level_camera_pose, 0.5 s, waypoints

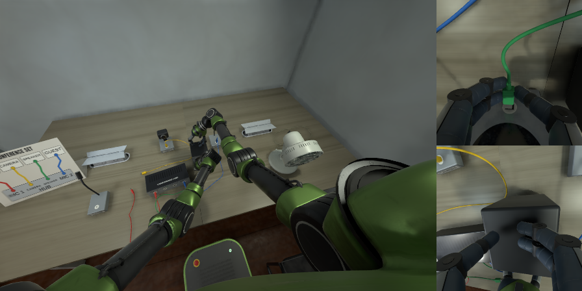R -140 729 604, -23 97 -6, 94 24 24, 24, tips 0 -22 146, 12 19 146, -12 19 146. L -103 860 489, -1 96 27, -99 3 -15, 9, tips 0 14 145, 12 -11 146, -12 -14 147. Base. Camera 1660, 0 78 63, 100 0 0
R465682401477597494594524524024t500500500i500500500m500500500 L474715372499596527401503485009t500500500i500500500m500500500 B500500500

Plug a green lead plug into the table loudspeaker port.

R465684401477597493594524524032t500500499i500508504m500509504 L473715375500596528401504486000t500480490i500515493m500518492
